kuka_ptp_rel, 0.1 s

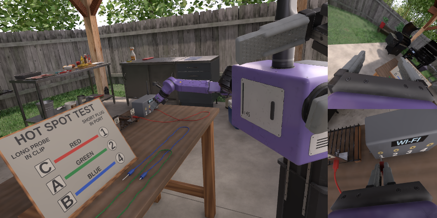R joints 125 130 66 95 42 64 -4, 318 -778 61, 50 -45 -74, -67 -74 0, 12. L joints 155 105 78 124 64 78 16, 449 427 472, 97 -12 -21, -3 -93 37, 94. Torso joints 764. Base. Camera 596 587 515, -24 -92 -32, -96 28 -9

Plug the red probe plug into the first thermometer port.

R: PTP_REL {A1 0.01, A2 -0.17, A3 -0.01, A4 -0.26, A5 0.22, A6 0.10, A7 -0.18}
R: GRIP(0.5)
L: PTP_REL {A1 -0.01, A2 -0.06, A3 -0.03, A4 0.01, A5 -0.03, A6 -0.02, A7 0.07}
